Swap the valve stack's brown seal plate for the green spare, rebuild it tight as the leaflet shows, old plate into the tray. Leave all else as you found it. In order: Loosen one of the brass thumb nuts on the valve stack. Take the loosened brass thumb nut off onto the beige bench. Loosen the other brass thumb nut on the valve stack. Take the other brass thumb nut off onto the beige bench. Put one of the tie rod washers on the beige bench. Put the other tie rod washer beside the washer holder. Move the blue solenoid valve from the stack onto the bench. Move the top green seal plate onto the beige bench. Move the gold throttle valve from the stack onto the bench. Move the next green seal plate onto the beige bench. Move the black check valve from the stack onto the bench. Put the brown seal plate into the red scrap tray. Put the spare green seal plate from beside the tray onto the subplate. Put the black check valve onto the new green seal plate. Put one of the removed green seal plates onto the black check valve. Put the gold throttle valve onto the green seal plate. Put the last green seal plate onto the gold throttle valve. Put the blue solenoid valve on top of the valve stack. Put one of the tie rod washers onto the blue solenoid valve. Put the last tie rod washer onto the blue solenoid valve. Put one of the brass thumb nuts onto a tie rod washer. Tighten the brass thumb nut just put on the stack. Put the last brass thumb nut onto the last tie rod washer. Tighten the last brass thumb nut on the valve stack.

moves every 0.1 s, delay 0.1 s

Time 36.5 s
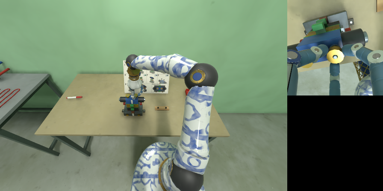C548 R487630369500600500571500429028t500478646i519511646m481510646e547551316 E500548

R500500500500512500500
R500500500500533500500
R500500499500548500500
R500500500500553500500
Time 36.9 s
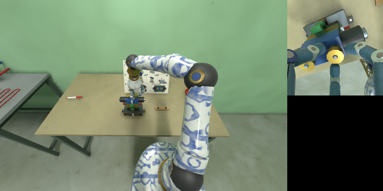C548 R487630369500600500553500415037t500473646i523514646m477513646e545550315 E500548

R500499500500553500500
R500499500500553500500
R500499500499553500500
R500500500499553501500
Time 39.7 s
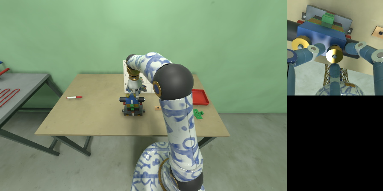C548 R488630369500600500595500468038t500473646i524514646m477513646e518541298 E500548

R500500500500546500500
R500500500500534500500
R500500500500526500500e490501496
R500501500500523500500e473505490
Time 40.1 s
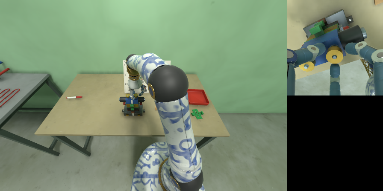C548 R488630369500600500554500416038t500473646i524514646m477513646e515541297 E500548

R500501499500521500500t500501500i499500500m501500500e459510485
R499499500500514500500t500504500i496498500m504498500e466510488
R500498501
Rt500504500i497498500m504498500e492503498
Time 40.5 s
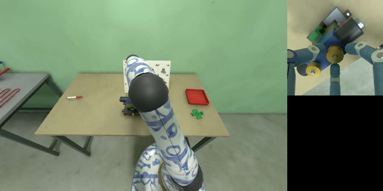C548 R488630369500600500527500404036t500474646i523514646m478513646e502544292 E500548

Rt500504500i497498500m504498500
R500500499500500499500t500504500i497498500m500501500
Rt500504500i497498500m499500500
Rt500499500i496498500
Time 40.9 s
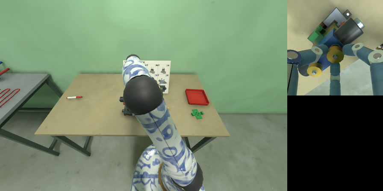C548 R488630369500600500526500404027t500479646i519511646m481511647e500545292 E500548

R500500500i496498500
R500500500500499500500t500502499i499499499m502499499
R500500500501482500500t500508497i493495496m509495496
R500500500501461500500t500509497i492495495m510495496
R500499500500450500500t500508497i490493495m510495496
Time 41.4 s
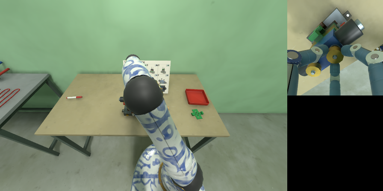C548 R488630369500600500536500407025t500480646i517510646m481510646e501545292 E500548

R500499500500447500500t500510496i489492494m511495495
R500499500500447500500t500511496i487491493m514494494
R501499500500447500500t500512495i486490492m515493493
R501499500500447500500t500513494i484489490m517492491
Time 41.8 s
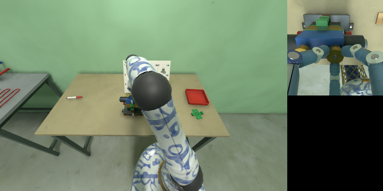C548 R488630369500600500591500459023t500481646i516510646m482510646e506543293 E500548

R501499500500447500500t500514493i483488490m518491490
R500499500501446500500m518492491
R500499500501446500500
R501499500500447500500e506499502
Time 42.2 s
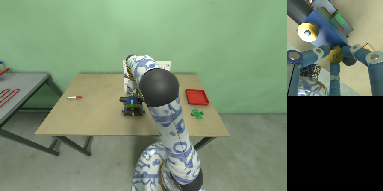C548 R488630369500600500593500537022t500482646i516510646m482510646e510542295 E500548

R501499500500447500500
R500499500500447500500
R500499501500447500500
R500499501500447499500
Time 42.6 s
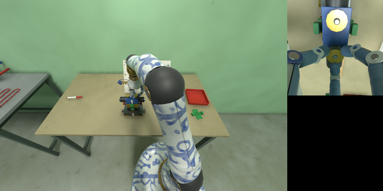C548 R488630369500600500539500592022t500482646i516510646m483510646e513541296 E500548

R500499500501447500500
R500499500501447500500
R500499500500446500500
R500499500500446500500
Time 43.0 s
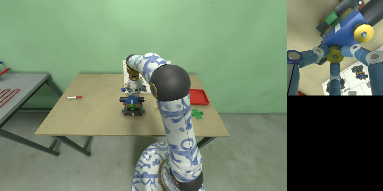C548 R488630369500600500461500592022t500481646i516510646m483510646e517541298 E500548

R500499500500447500500
R500499500501447500500
R500500500501447500500
R500500500500447499500
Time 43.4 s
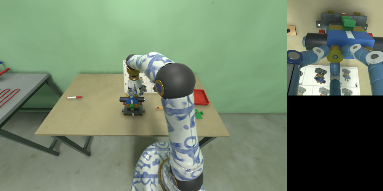C548 R488630369500600500407500536022t500481646i516510646m483510646e520541299 E500548

R500500500500446499500i483488490m518493491
R500499500500446500500
R500499500500447500500
R500500500501447500500e504500502
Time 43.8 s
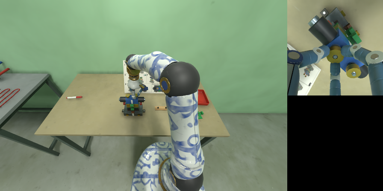C548 R488630369500600500409500458022t500482646i516510646m483510646e524541301 E500548

R500500500501447500500
R500499500500447500500i484489491
R500500500500447500500
R500500500501446500500
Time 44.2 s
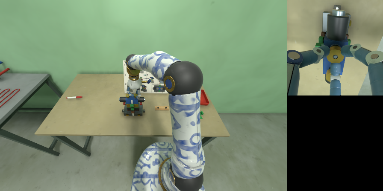C548 R488630369500600500467500406022t500482646i516510646m484511646e526542302 E500548

R500500499501447500500
R500500500500456500500i482489489
R500501500499467500500e521507514
R500502499499473500500e539516526
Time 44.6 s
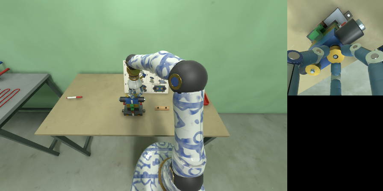C548 R487630369500600500540500408022t500482646i517509646m484511646e530542304 E500548

R501501499500475500500t501514493i482490490m516492491e548526533
R501497500500482500500e537523525
R501494501500493501500
R500494500
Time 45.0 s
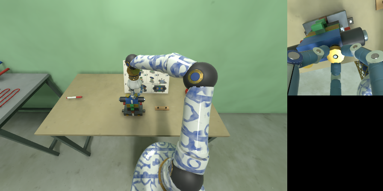C548 R487630369501600500570500428022t500482646i517509646m484511645e545550315 E500548

hold
hold
R500496500e502501501
R501491500e503501501
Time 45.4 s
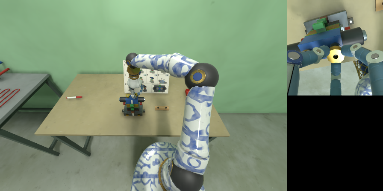C548 R487628369500600500570500429022t500482646i517509646m484511645e547551315 E500548

R501484500e503500499
R502481499500503500500t501514494i481491490m515491492e503498497
R513487495500518500500
R524498492500536500500t501514493
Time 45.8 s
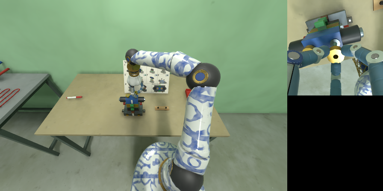C548 R488622369500600500569500428022t500482646i517510646m484511645e548550315 E500548

R531509490500547500500t501514493m516491491
R533516489499551500500t501514493i481489489
R534520489499552500500t501513493
R533522489499552500500t501513494i481489490
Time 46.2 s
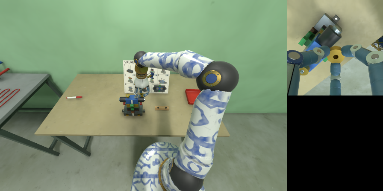C548 R500625365500600500512500401022t500482646i516510646m483510646e551543304 E500548

R532523490499552500500t501513494i482490490
R532524490500552500500t501513494
R531525490500552499500t501513494i480489489
R530526490499552500500t501513494m516492492
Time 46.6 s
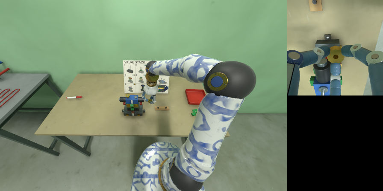C548 R514636360499600500438500421022t500482646i517510646m484510646e550538296 E500548

R529527491499552500500t501513494
R528528491500552500500t501513493i481490489
R527529491500552500500t501513493
R526530491500552500500t501513493
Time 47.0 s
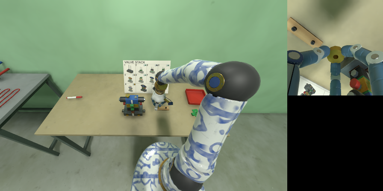C548 R526648356499600500401499488022t500482646i516510646m483511646e549537294 E500548

R524532492500552499500t501513494
R521533493500551499500t501513494
R517532495500547500500t502513494
R514530496500541500500t502513494
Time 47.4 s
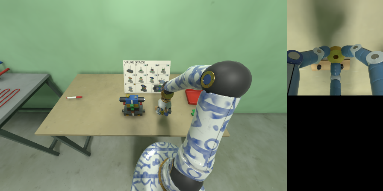C548 R537662352500600500421500561022t500482645i516511646m483511646e549539299 E500548

R508524497500526500500t502513494
R503519498500511500500t502513494
R501514499500503500500t502513494
R500510500t502513494
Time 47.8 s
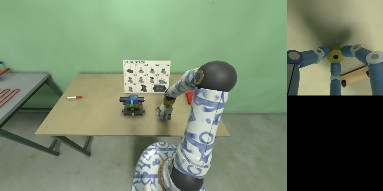C548 R541673351500600500452500588022t500482645i516511646m483511646e548543306 E500548

R500507501t502513494
R500506500t502513494i481489489
Rt502513494i482490490
R500503500t502513494i483490491
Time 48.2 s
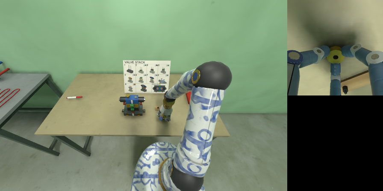C548 R541677351500600500452500588022t500482645i516511646m483511646e548545308 E500548

Rt502513494
Rt502513494
Rt501510496i487492494m512494494
Rt500503498i495497498m504498498
Rt500499500i500501500m499500500
Rt500499500i501501500m499501500
Rt500498500i501501500m499501500
Rt500498500i502501500m498501500
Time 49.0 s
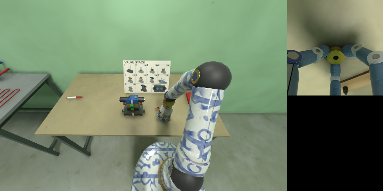C548 R541677351500600500452500588025t500481646i518512646m482511646e548545309 E500548

Rt500494500i505502500m495503500
Rt500493501i506502500m494503501
Rt500494501
hold
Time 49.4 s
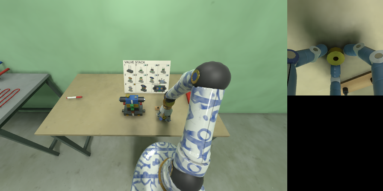C548 R541677351500600500452500588035t500475646i522513646m478514646e548546309 E500548

Rt500498500m499500500
hold
Rt500499500
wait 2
R500492500500501500500
R498481500500505500500
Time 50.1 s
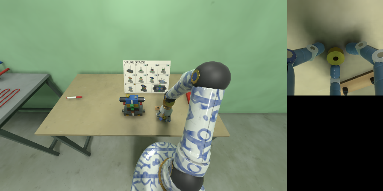C548 R541677351500600500452500588041t500472646i524514646m476514646e548546309 E500548

R492468501500521500500
R485458504500539500500
R477455506500549500500
R472456507499552501500
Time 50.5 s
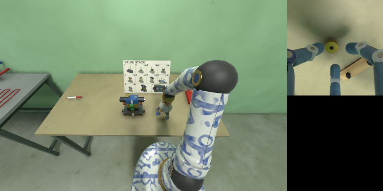C548 R537665352500600500481500598041t500472646i524514646m476514646e544539300 E500548

R468457508499553501500
R466458509499553501500
R463460510500553501500
R462462510499553500500
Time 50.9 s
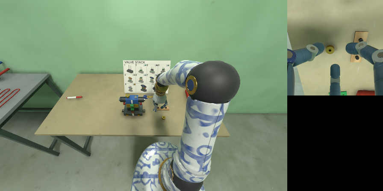C548 R524646356500600500556500583041t500472646i524514646m476514646e536535291 E500548

R461464510499553501500
R459465511500553501500
R458467512500553500500
R456470512499552501500e486506510
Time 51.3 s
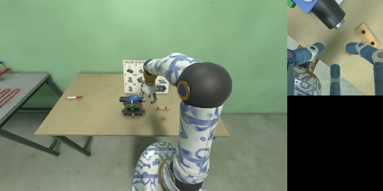C548 R507630360500600500598500518041t500472646i524514646m476514646e530535289 E500548

R454474512499552501500e484508514
R455479512500550501500
R464490509500538500500
R476499507500526500500
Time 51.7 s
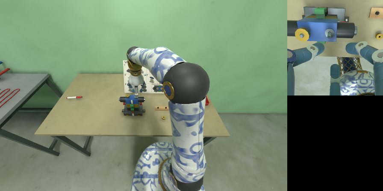C548 R488618365500600500583500444041t500472646i524514646m476514646e522538294 E500548

R483503505500520501500
R484505505500518501500e484507504
R483505504500517500500e469509497
R484508504500518500500e455513490
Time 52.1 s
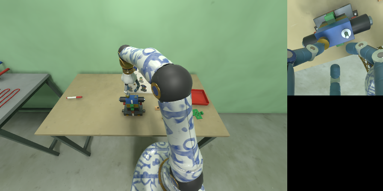C548 R479619368500600500559500419041t500472646i524514646m476514646e516541297 E500548

R487512503500519500500e449517486
R492510502501514500500e461515489
Re483507494
hold
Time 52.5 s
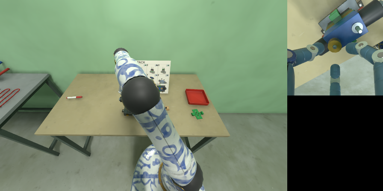C548 R474623369500600499537500407041t500472646i524514646m476514646e498547292 E500548

hold
R500501500
R501505500
R501509501
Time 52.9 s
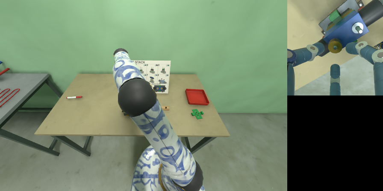C548 R474623369500600500537500407041t500472646i524514646m476514646e497547292 E500548

R501511501
R500513500
R500512499
R500510500
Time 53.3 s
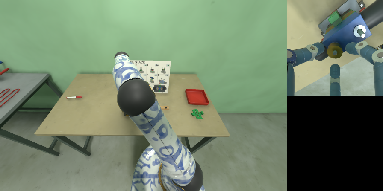C548 R474628369500600500537500407041t500472646i524514646m476514646e496548293 E500548

R500506500
hold
hold
Rt500502500i498499500m502499500
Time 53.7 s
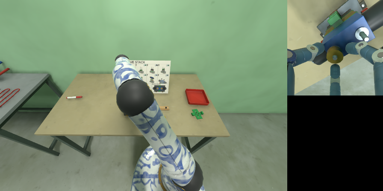C548 R474631369500600500537500407041t500472646i524514646m476514646e495549293 E500548

Rt500505500i496498500m504498500
hold
Rt500505500i496498500m504498500
Rt500505500i496498500m504497500
Ri496498500m504497500
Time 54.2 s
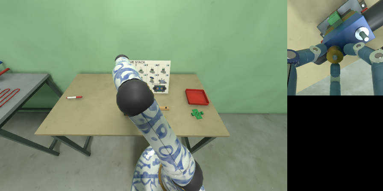C548 R474631369500600500537500407032t500476646i521512646m479512646e495549293 E500548

Rt500505500i496498500m504497500
Rt500505500i496497500m499500500
Rt500501500i500499500m501499500
Rt500505497i493496496m509495496
Rt500510495i488493493m516491492
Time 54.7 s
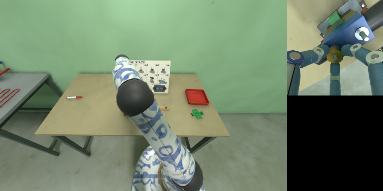C548 R474630369500600500537500407026t500480647i517511647m481511647e495549293 E500548

Rt500511495i487492493
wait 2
Rm513491493
hold
R501499501
hold
Rt500511495m514491493
Rt500512494i486491492m516490491
Rt500514493i484490491m518488490
R501499501500497500500i483489490m519488489
R501499501500478500500
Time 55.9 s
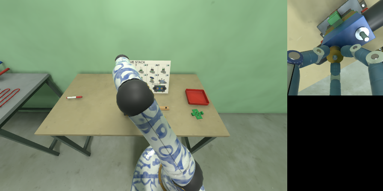C548 R474631369500600500537500407022t500482646i516510646m483511646e495549293 E500548

R500499500500458500500
R500499500501449500500t500512495i488490493m517490492
R500499500501447500500t500513494i486489492m519490490
R501499500500447500500t500514493i485488491m520489489
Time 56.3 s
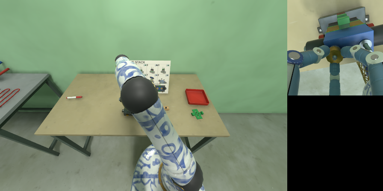C548 R474631369500600500578500437022t500482646i515511646m482510646e498548294 E500548

R501499500500447500500
R501499500501446500500i485489491m519490489
R501499500501446500500
R501499500500447499500
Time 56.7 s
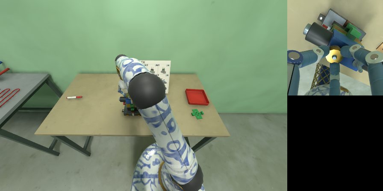C548 R474631369500600500599500512022t500481646i515510646m483509646e503546296 E500548

R501499500500447499500
R501499500500447500500
R501499500500447500500
R501499500500447500500
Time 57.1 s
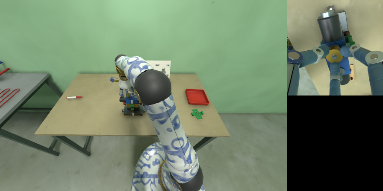C548 R474631369500600500560500580022t500481646i516509646m483509646e507545299 E500548

R501499500500447500500
R502499501500447500500m517489491
R502499501501447500500
R501499501501447500500
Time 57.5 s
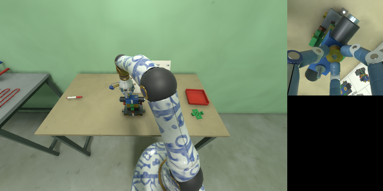C548 R474630369500600500485500599022t500481646i516509646m484510646e511545301 E500548

R501499501500447500500
R502499501500447499500e505500503
R502499501501447500500
R501499501501447500500
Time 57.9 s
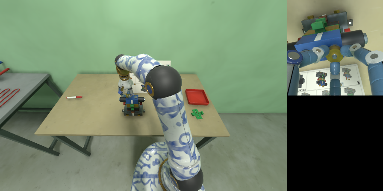C548 R474630369500600500419500559022t500481646i516509646m484510646e514545302 E500548

R501499501500447500500
R501500501500447499500
R501500501501447500500
R501499502501447500500
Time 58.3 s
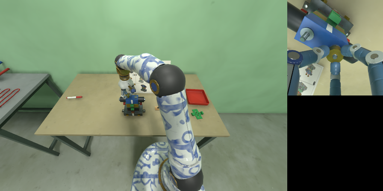C548 R474630369500600500401500483022t500481646i516509646m484510646e517545305 E500548

R501499502500446500500
R501500502500446500500
R501500501501447500500i483488490m516487490
R501499501501447500500
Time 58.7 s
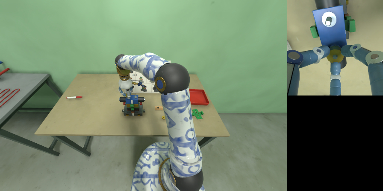C548 R474630369500600499444499417022t500482646i516510646m484510647e521546307 E500548

R500500501500447500500
R500500501500447500500
R500500501501449500500
R500500501501457500500
